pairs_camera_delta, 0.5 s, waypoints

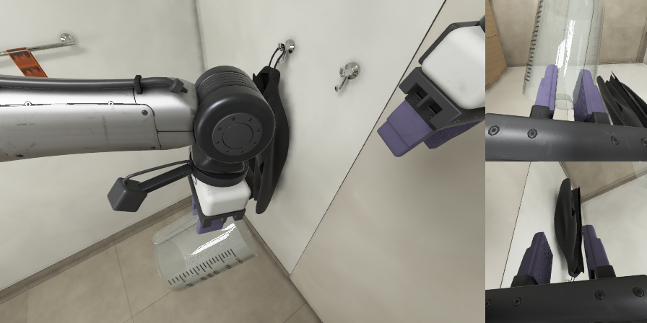R 192 -32 230, -7 49 87, -96 19 -19, 38. L -53 82 310, -24 74 63, -37 -66 65, 22. Base. Head -6 46. Camera 891, 0 -70 -72

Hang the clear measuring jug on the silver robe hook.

R: position x=-5 y=+2 z=+1 rotation rx=+0.0 ry=-0.7 rz=-1.4 | L: position x=-7 y=+1 z=+6 rotation rx=+0.5 ry=+3.8 rz=-1.9 grip=-22 | head pan=+0.1 tilt=+0.0
